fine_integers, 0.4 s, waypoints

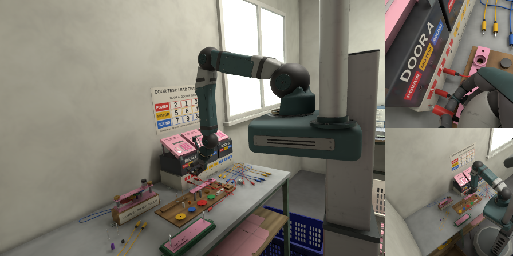R 554 -52 108, 67 46 -58, -6 -75 -66, 0, tips 19 36 106, 19 56 108, 7 45 63. Camera -76 733 527, 58 -79 -18, -81 -57 -10
55433,-5245,10760,-22993,4046,-8587,23,1865,3562,10599,1930,5647,10841,660,4524,6251

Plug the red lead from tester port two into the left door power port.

55826,-5455,10560,-23018,4055,-8601,69,2014,4389,10199,2060,4736,10235,661,4524,6233
